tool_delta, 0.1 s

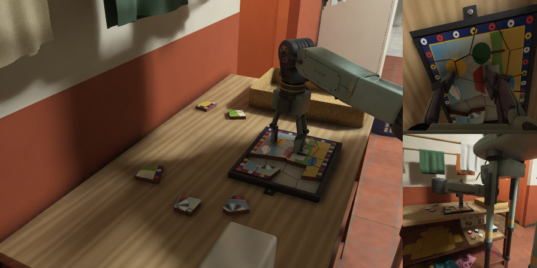R 233 522 949, 0 100 0, 79 0 -62, 62. Base. Camera 560, 0 47 88, 100 0 0

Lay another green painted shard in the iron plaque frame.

R503489491500500500504 B500500500
